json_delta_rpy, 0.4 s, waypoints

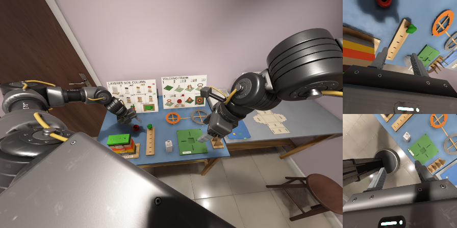R 373 35 482, -3 33 -94, 100 8 0, 74. L 405 463 198, 22 -28 -93, 73 -59 35, 59. Base. Head 28 50. Camera 118 37 840, 57 30 -77, 47 -88 0

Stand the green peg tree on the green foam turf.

{"right": {"position": {"x": 0.0, "y": -0.1, "z": 0.0}}, "left": {"position": {"x": 37.6, "y": -8.1, "z": -39.0}, "rotation": {"roll": -3.4, "pitch": 8.4, "yaw": 25.1}}, "base": {"forward": -0.1, "left": 0.0, "turn_left": 0.0}}
